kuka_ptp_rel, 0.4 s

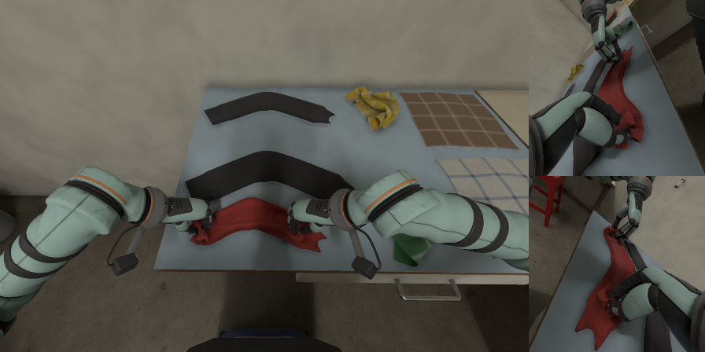R joints 54 56 -43 139 81 -85 47, 394 -76 142, 1 1 -100, 48 88 1, 0, tips 14 37 102, 19 48 105, 3 47 104. L joints 35 47 -18 139 93 -102 33, 396 128 141, 0 0 -100, -46 89 0, 2, tips 13 -28 105, 18 -43 105, 3 -42 104. Torso joints 128. Base. Head 0 38. Camera 225 0 567, 58 0 -82, 0 -100 0

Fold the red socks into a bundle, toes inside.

R: PTP_REL {A1 -1.28, A2 1.16, A3 1.32, A4 2.12, A5 -1.66, A6 0.50, A7 2.38}
R: GRIP(10.7)
R: SET_thumb({thumb_x -1.7, thumb_y -23.0, thumb_z 7.9})
R: SET_index({index_x 1.1, index_y 16.5, index_z 5.0})
R: SET_middle({middle_x -0.3, middle_y 10.4, middle_z 3.3})
L: PTP_REL {A1 -0.06, A2 -0.01, A3 0.01, A4 -0.01, A5 -0.03, A6 0.02, A7 -0.05}
L: GRIP(0.0)
L: SET_thumb({thumb_x 0.5, thumb_y -2.6, thumb_z -2.1})
L: SET_index({index_x 0.0, index_y 1.6, index_z -1.5})
L: SET_middle({middle_x 0.1, middle_y 0.9, middle_z -0.3})
